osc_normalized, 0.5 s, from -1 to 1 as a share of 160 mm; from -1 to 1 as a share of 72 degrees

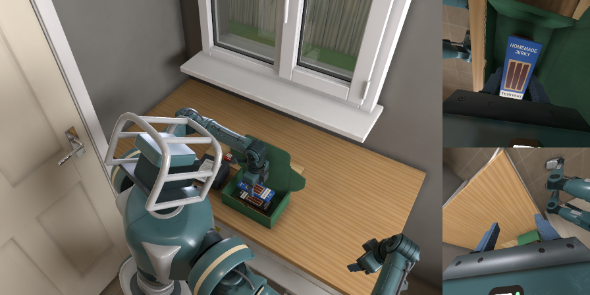R 441 -380 960, 4 38 -92, -100 8 -1, 74. L 422 74 883, 0 0 -100, 96 28 0, 54. Base. Camera -176 -553 2021, 40 56 -72, 78 -62 -5

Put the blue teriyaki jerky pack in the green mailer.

[0.000, 0.000, 0.000, 0.000, 0.000, 0.000, -0.35, 0.003, 0.007, -0.234, 0.000, 0.000, 0.000, 0.05, 0.000, 0.000, 0.000]
